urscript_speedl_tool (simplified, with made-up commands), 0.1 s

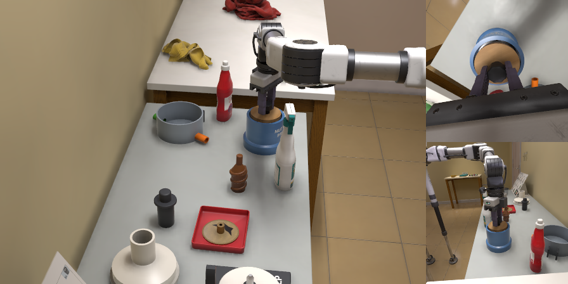R 162 865 1518, 0 100 0, -63 1 -78, 31. Base. Camera 989, 1 54 84, 100 -1 0

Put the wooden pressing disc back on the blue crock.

speedl(in_tool([0.000, -0.001, 0.000, -0.08, 0.00, 2.05]), a=5)
rq_move(255)
set_base([0.000, 0.000, 0.00])
